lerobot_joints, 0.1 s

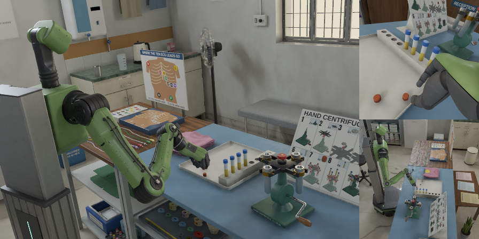R joints -4 37 126 -101 98, 430 -379 67, 34 6 -94, 16 -99 0, 11, tips 15 28 124, 15 65 126, 6 44 74, -10 40 66. Torso joints 679. Base. Camera -766 -1141 791, 77 55 -33, 55 -83 -10
{"j1.pos": -4.2, "j2.pos": 37.3, "j3.pos": 126.2, "j4.pos": -101.4, "j5.pos": 97.5, "grip.pos": 12, "thumb_x.pos": 14.9, "thumb_y.pos": 28.1, "thumb_z.pos": 124.2, "index_x.pos": 15.1, "index_y.pos": 65.2, "index_z.pos": 125.7, "middle_x.pos": 6.2, "middle_y.pos": 43.6, "middle_z.pos": 74.1, "ring_x.pos": -9.9, "ring_y.pos": 39.8, "ring_z.pos": 65.7, "t1.pos": 678.6, "forward.pos": 0.0, "left.pos": 0.0, "turn_left.pos": 0.0}

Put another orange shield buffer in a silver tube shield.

{"j1.pos": -3.9, "j2.pos": 35.7, "j3.pos": 122.1, "j4.pos": -94.6, "j5.pos": 92.8, "grip.pos": 12, "thumb_x.pos": 15.3, "thumb_y.pos": 29.0, "thumb_z.pos": 124.4, "index_x.pos": 14.8, "index_y.pos": 65.3, "index_z.pos": 125.7, "middle_x.pos": 5.8, "middle_y.pos": 43.1, "middle_z.pos": 73.8, "ring_x.pos": -9.9, "ring_y.pos": 39.9, "ring_z.pos": 65.5, "t1.pos": 678.6, "forward.pos": 0.0, "left.pos": 0.0, "turn_left.pos": 0.0}
